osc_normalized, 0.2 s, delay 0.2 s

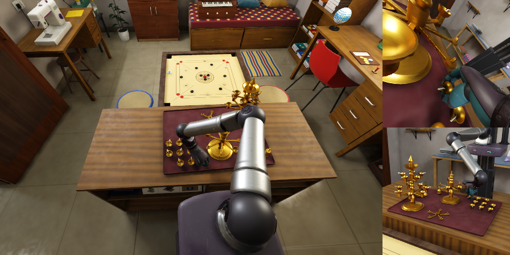R 414 45 801, -5 -4 -100, -75 -65 7, 12, tips 16 35 123, 24 63 125, 7 61 124, -10 43 56, -22 42 50. Base. Head -6 54. Camera 16 147 1710, 58 -6 -81, -10 -100 0

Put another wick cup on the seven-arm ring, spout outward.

[-0.002, -0.014, 0.262, -0.001, -0.001, -0.180, 1.00, 0.000, 0.000, 0.000, 0.000, 0.000, 0.000, 0.000, 0.000, 0.000, 0.000, 0.000, 0.000, 0.000, 0.000, 0.000, 0.000, 0.000, 0.000, 0.000, 0.000]
